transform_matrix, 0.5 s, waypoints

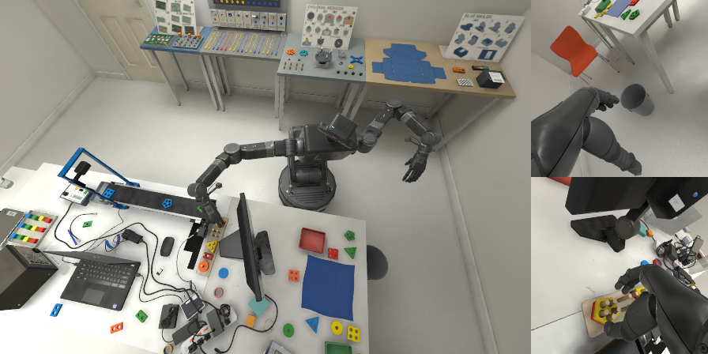R 464 -645 89, 0 0 -100, 88 47 0, 56, tips 15 11 124, 24 82 126, 6 82 126, -10 41 60, -22 40 55. L 247 471 74, 1 0 -100, -91 42 0, 96, tips 15 12 123, 21 -106 124, 4 -106 125, -13 -107 122, -28 -104 102. Base. Camera 800 -370 1163, -47 0 -88, 6 100 -3
right matrix: -0.468 0.884 -0.001 0.464 0.884 0.468 0.000 -0.645 0.001 -0.001 -1.000 0.089; gripper: 0.056; thumb: 0.015 0.011 0.124; index: 0.024 0.082 0.126; middle: 0.006 0.082 0.126; ring: -0.010 0.041 0.060; little: -0.022 0.040 0.055
left matrix: -0.423 -0.906 0.006 0.247 -0.906 0.423 0.003 0.471 -0.005 -0.004 -1.000 0.074; gripper: 0.096; thumb: 0.015 0.012 0.123; index: 0.021 -0.106 0.124; middle: 0.004 -0.106 0.125; ring: -0.013 -0.107 0.122; little: -0.028 -0.104 0.102
base: 0.000 0.000 0.000

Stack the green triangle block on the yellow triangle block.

right matrix: -0.228 0.974 -0.006 0.379 0.974 0.228 0.001 -0.524 0.003 -0.005 -1.000 0.135; gripper: 0.055; thumb: 0.015 0.012 0.124; index: 0.024 0.083 0.126; middle: 0.006 0.083 0.126; ring: -0.010 0.040 0.066; little: -0.021 0.040 0.059
left matrix: -0.423 -0.906 0.007 0.247 -0.906 0.423 0.001 0.471 -0.004 -0.006 -1.000 0.074
